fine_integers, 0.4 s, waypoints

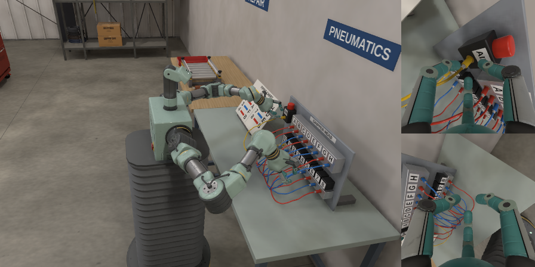R 451 -432 327, 61 0 -79, -79 0 -61, 32, tips 0 -24 146, 21 12 147, -20 12 147. L 695 170 282, 81 1 -59, 59 0 81, 35, tips 0 29 148, 21 -12 147, -20 -12 147. Base. Camera -150 -1290 1112, 21 83 -52, 97 -23 4
45132,-43214,32696,-18412,18405,-6262,3174,0,-2391,14645,2083,1220,14677,-2045,1169,14662,69502,16996,28220,16521,16614,8503,3501,0,2870,14802,2086,-1235,14698,-2047,-1167,14695,0,0,0

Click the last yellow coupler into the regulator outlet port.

45041,-43197,32751,-18410,18400,-6270,3129,0,-2427,14711,2058,1201,14667,-2030,1160,14661,61891,23128,32744,16536,16626,8497,7824,0,4693,14672,4125,-2331,14704,-4126,-2388,14700,-1,-1,1
